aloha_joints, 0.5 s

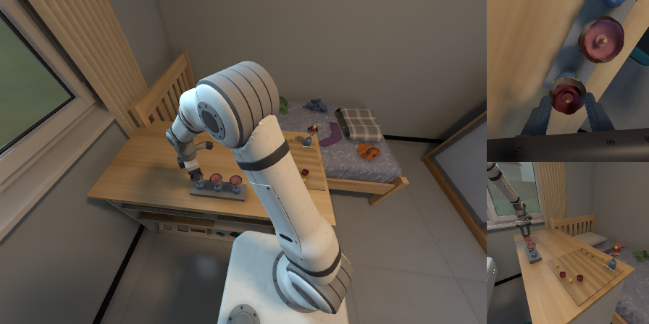R joints -56 34 103 0 43 110, 363 441 148, 0 0 -100, -81 -59 0, 45. Torso joints 533. Base. Camera -3 163 757, 60 11 -79, 17 -98 0
[-0.969, 0.590, 1.797, -0.004, 0.758, 1.914, 0.41, 0.533, 0.000, 0.000, 0.000]

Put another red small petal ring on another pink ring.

[-0.841, 0.440, 1.946, -0.004, 0.757, 1.786, 0.47, 0.533, 0.000, 0.000, 0.000]
